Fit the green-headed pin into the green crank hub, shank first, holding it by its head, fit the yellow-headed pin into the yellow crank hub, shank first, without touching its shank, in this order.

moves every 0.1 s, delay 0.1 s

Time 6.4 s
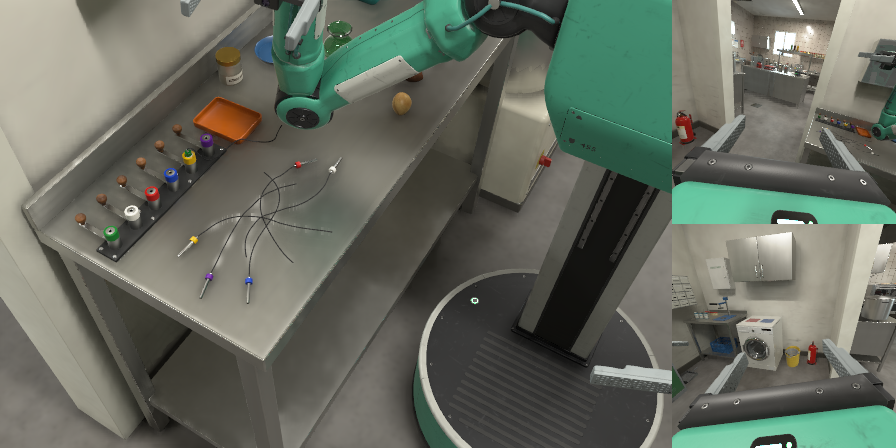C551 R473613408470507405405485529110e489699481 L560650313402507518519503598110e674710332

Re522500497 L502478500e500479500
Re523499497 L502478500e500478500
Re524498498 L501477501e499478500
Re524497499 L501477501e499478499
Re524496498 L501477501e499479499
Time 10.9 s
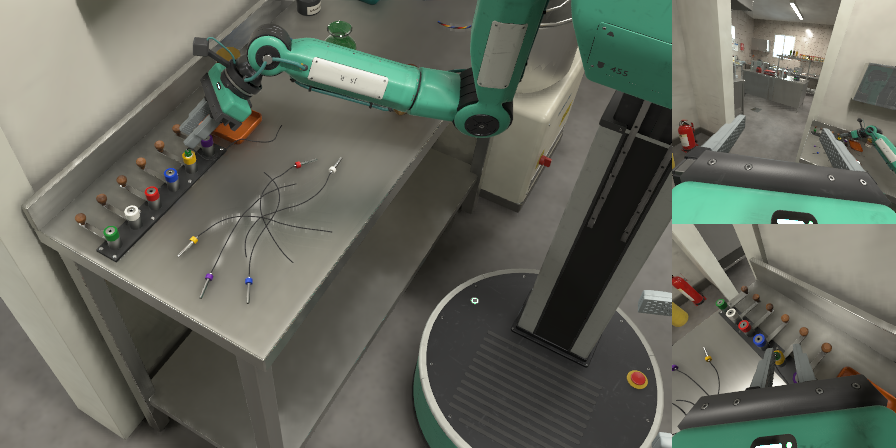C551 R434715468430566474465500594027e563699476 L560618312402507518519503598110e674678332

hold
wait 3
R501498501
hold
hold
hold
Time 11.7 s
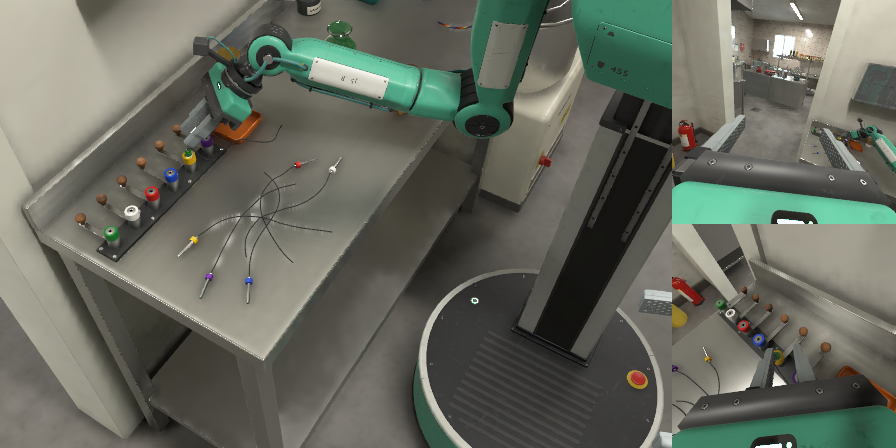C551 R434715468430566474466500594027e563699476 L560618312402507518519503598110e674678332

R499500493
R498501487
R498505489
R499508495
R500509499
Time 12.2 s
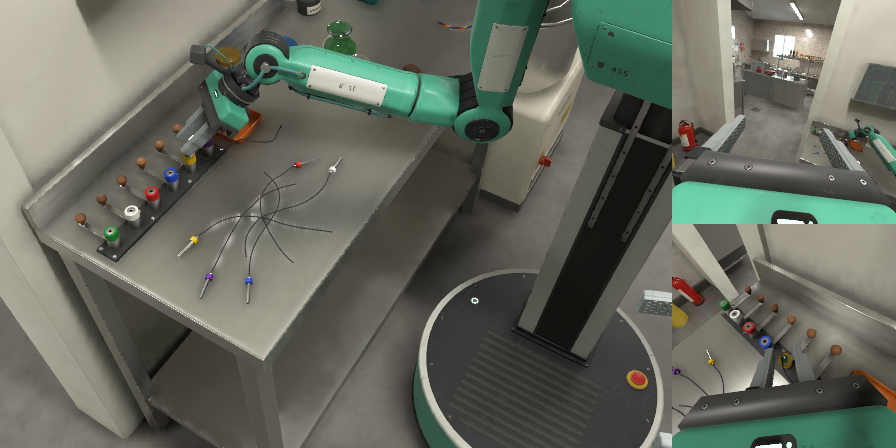C551 R433716464430566474466500594027e563699473 L560618312402507518519503598110e674678332

R501507500
hold
hold
R501499501500499500473
hold
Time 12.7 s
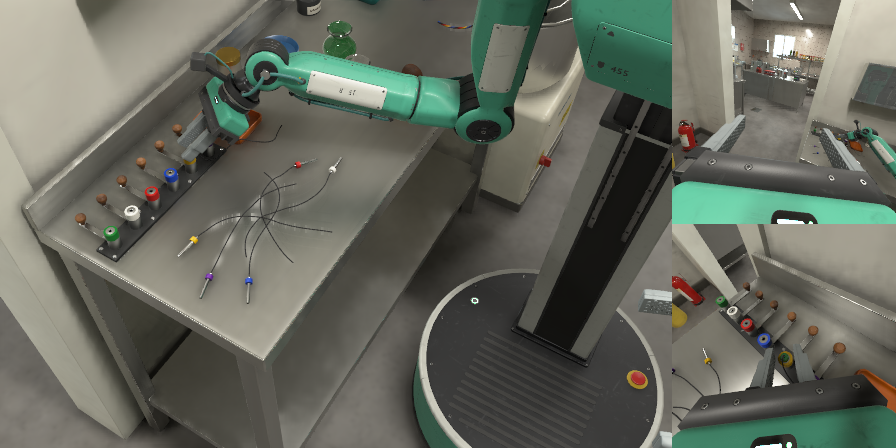C551 R433719464430566474465500594022e563699473 L560618312402507518519503598110e674678332

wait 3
R501500501
hold
hold
R501490501
R501480501e496500497
R501474501
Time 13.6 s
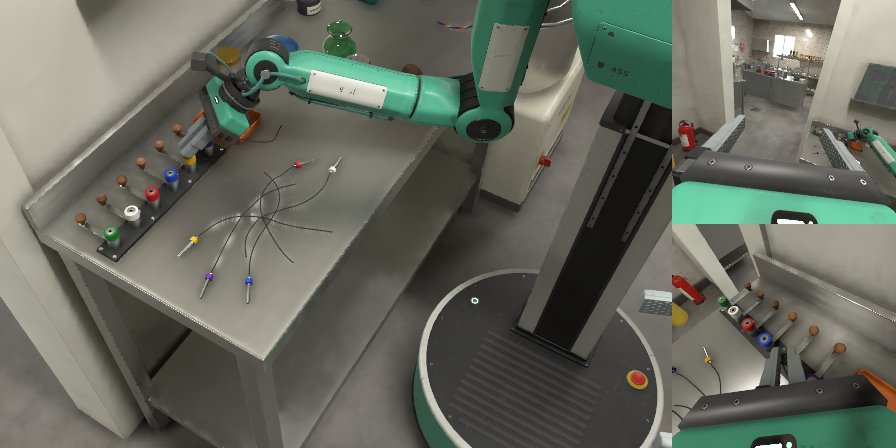C551 R433717464430566474465500594011e562699473 L560618312402507518519503598110e674677332

R500474499
R494476490500498500500
R487479479500496500500
R481488468500495500500
R477495462500494500500e472500485
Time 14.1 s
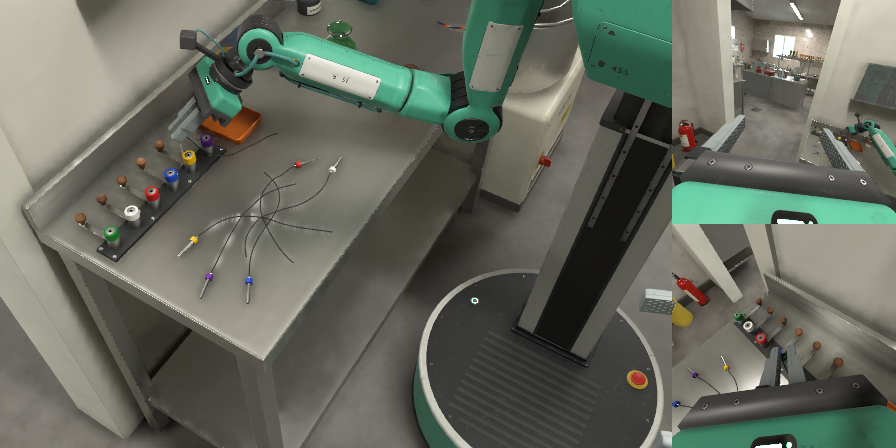C551 R430705460431566472462500593011e557699473 L560618312402507518519503598110e674677332

R476498459499493501500e471499483
R476498458499492501500e470498484
R476499459500492500500e470496485
R476499459500493500500e469494485
R476499460500493500500e471493485
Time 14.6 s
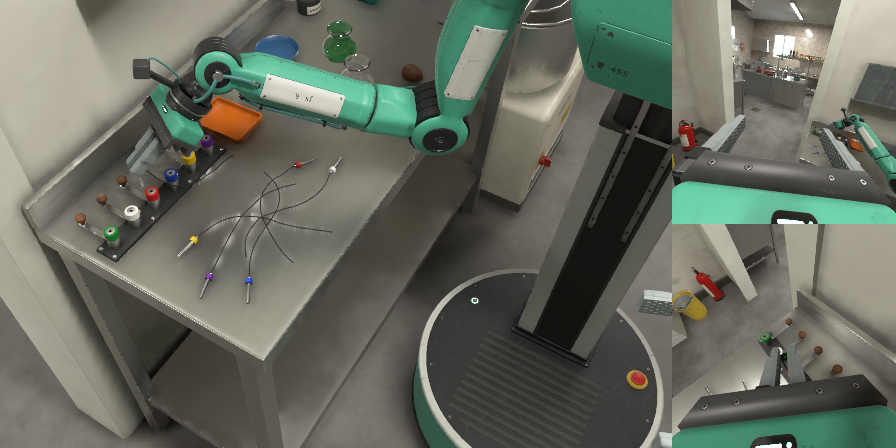C551 R417705438435566463451500587011e541698465 L560618312402507518519503598110e674678332

R478501463500494500500e473493485
R486507474499495500500e483496489
R493512486
R499509496
R501502500500500501500
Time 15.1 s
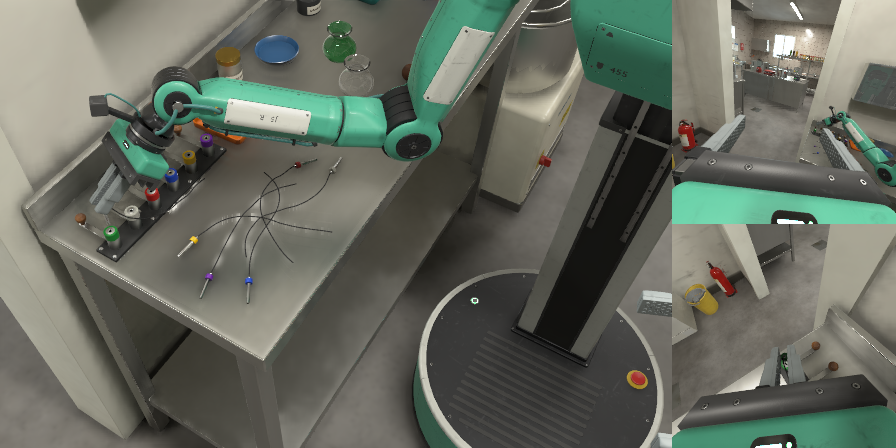C551 R407708422439567457443500582011e530695459 L559618312402507518519503598110e674678332

hold
hold
hold
hold
R502500499501500499500
R502501498502500498500
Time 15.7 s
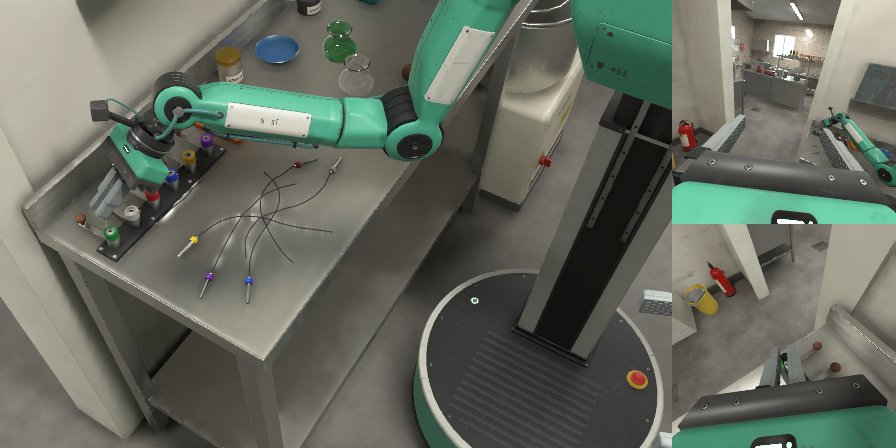C551 R407709422438566457443500582011e531695459 L560618312402507518519503598110e674678332

R502501498
R501501500
R501501501
R501501501
R501502500
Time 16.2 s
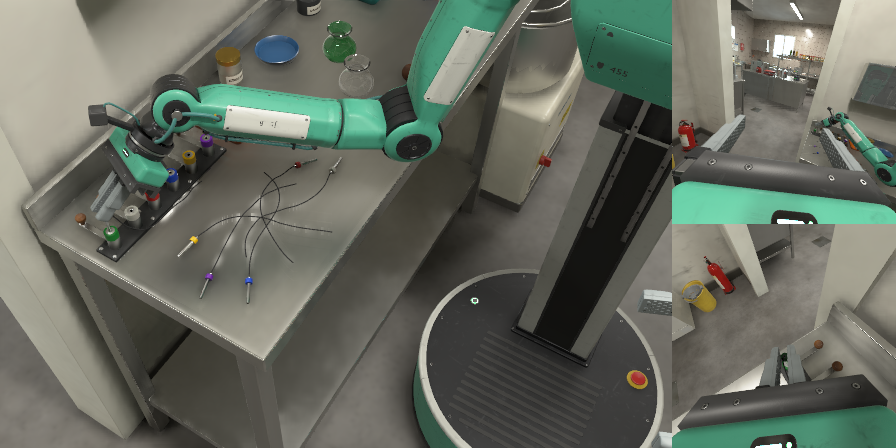C551 R408710421439568458443499582011e530695459 L560618312402507518519503598110e674678332

R501503500
hold
hold
hold
R501504501
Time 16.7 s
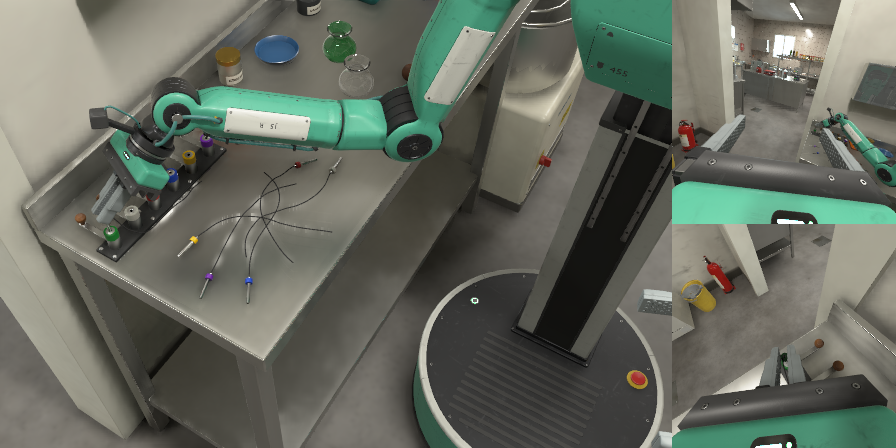C551 R407712421440568459443499582011e530695459 L560618312402507518519503598110e674678332

R501509500
R501512500
R501511500
R501511500
R501507500
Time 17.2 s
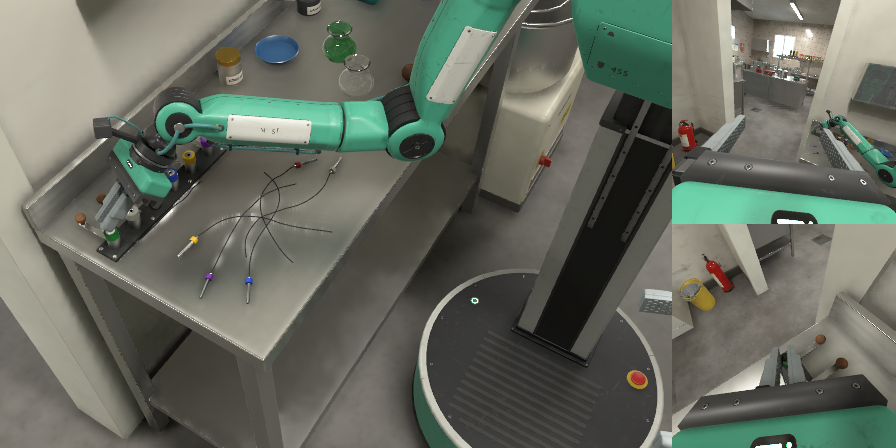C551 R408717421440568458443499582011e531696460 L560618312402507518519503598110e674678332

R501505500
R501503500 L502499501
hold
hold
hold
R501500500500500500516
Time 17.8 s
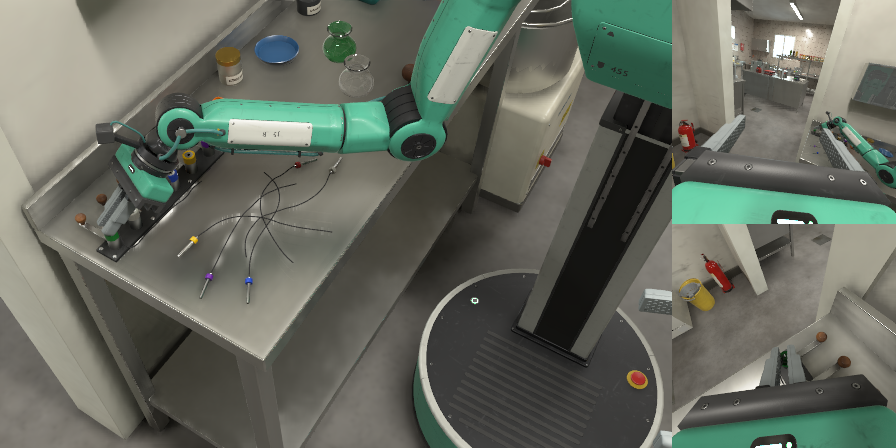C551 R408719421439568458443499582011e532696460 L560618312402507518519503598110e674678332

hold
hold
hold
R501497501
R503492503
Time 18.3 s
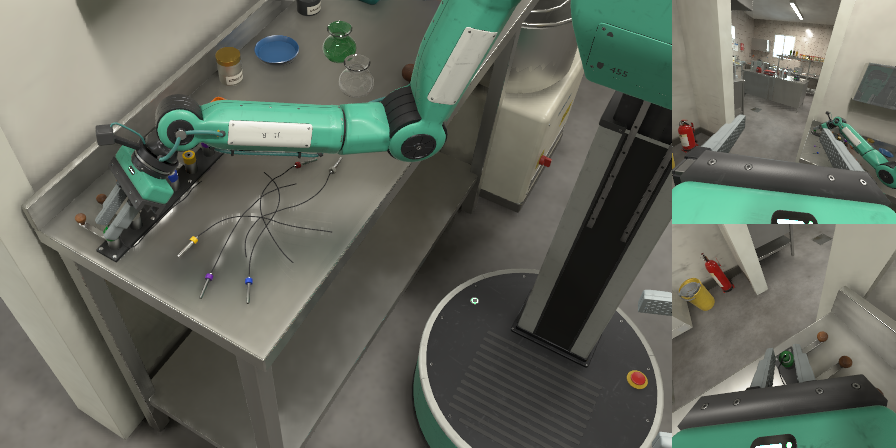C551 R408719421439568458443499582027e532696460 L560618312402507518519503598110e674678332

R506485505e502500499
R509479506e503500499
R509478506e502500501
R506485504
R503494502
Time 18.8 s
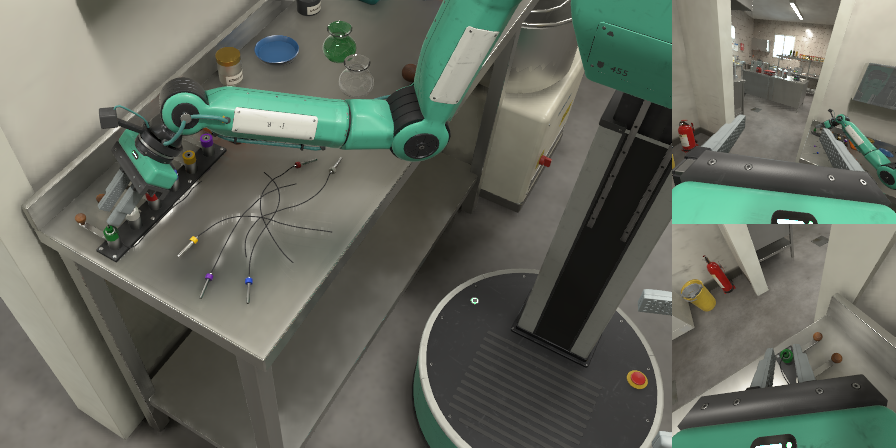C551 R410712423439568459443499582027e533696460 L560618312402507518519503598110e674677333

hold
hold
R513498501499496501500
R527496502498492502500
R540496504497488503500
